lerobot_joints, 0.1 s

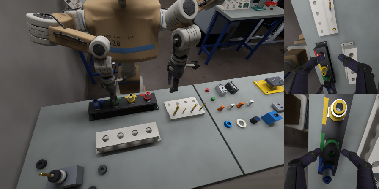R joints 111 3 -107 95 -72 18 169, 367 -78 152, 0 0 -100, 97 23 0, 50, tips 0 -34 146, 0 33 146. L joints 136 16 -123 89 -74 43 -26, 417 210 291, 0 0 -100, 100 -3 0, 33, tips 0 25 146, 0 -25 147. Torso joints 546. Base. Camera 784 42 738, -59 6 -81, 7 100 2
{"right_j1.pos": 111.0, "right_j2.pos": 3.3, "right_j3.pos": -107.0, "right_j4.pos": 95.5, "right_j5.pos": -72.2, "right_j6.pos": 18.3, "right_j7.pos": 168.5, "right_grip.pos": 40, "right_thumb_x.pos": 0.0, "right_thumb_y.pos": -34.1, "right_thumb_z.pos": 146.0, "right_index_x.pos": 0.0, "right_index_y.pos": 32.8, "right_index_z.pos": 146.4, "left_j1.pos": 135.5, "left_j2.pos": 16.3, "left_j3.pos": -122.9, "left_j4.pos": 88.6, "left_j5.pos": -73.8, "left_j6.pos": 42.6, "left_j7.pos": -25.7, "left_grip.pos": 26, "left_thumb_x.pos": 0.0, "left_thumb_y.pos": 25.1, "left_thumb_z.pos": 145.5, "left_index_x.pos": 0.0, "left_index_y.pos": -24.7, "left_index_z.pos": 146.6, "t1.pos": 546.2, "forward.pos": 0.0, "left.pos": 0.0, "turn_left.pos": 0.0}

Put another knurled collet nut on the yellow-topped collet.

{"right_j1.pos": 112.0, "right_j2.pos": 3.2, "right_j3.pos": -108.3, "right_j4.pos": 95.9, "right_j5.pos": -70.7, "right_j6.pos": 19.0, "right_j7.pos": 165.1, "right_grip.pos": 40, "right_thumb_x.pos": 0.0, "right_thumb_y.pos": -34.7, "right_thumb_z.pos": 146.0, "right_index_x.pos": 0.0, "right_index_y.pos": 33.2, "right_index_z.pos": 146.5, "left_j1.pos": 135.3, "left_j2.pos": 16.4, "left_j3.pos": -122.8, "left_j4.pos": 88.8, "left_j5.pos": -73.6, "left_j6.pos": 42.4, "left_j7.pos": -25.4, "left_grip.pos": 27, "left_thumb_x.pos": 0.0, "left_thumb_y.pos": 25.8, "left_thumb_z.pos": 145.8, "left_index_x.pos": 0.0, "left_index_y.pos": -25.6, "left_index_z.pos": 146.5, "t1.pos": 547.9, "forward.pos": 0.0, "left.pos": 0.0, "turn_left.pos": 0.0}
